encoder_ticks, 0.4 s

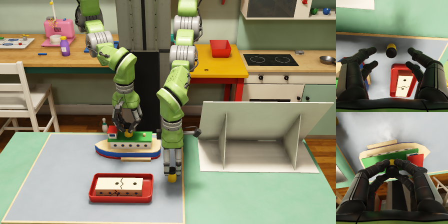R joints -25 -22 80 46 132 131 -103, 448 -24 906, 0 0 -100, -16 -99 0, 7, tips 18 -11 147, 18 12 147, -18 13 147, -18 -12 147. L joints -7 18 38 42 139 121 -33, 598 137 861, 0 0 -100, 100 3 0, 68, tips 19 42 146, 18 -42 146, -18 -42 146, -18 42 146. Torso joints 745. Base. Camera 1451 144 1585, -85 -2 -52, -2 100 0
1760,1799,2960,2573,3552,3541,872,7,18,-11,147,18,12,147,-18,13,147,-18,-12,147,1972,2251,2482,2527,3625,3424,1672,68,19,42,146,18,-42,146,-18,-42,146,-18,42,146,745,0,0,2048

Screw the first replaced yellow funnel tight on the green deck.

1760,1785,3004,2520,3576,3504,928,0,18,-6,145,18,5,145,-18,8,145,-18,-4,145,1972,2256,2466,2539,3624,3425,1671,68,19,42,146,18,-42,146,-18,-42,146,-18,43,147,747,0,0,2048
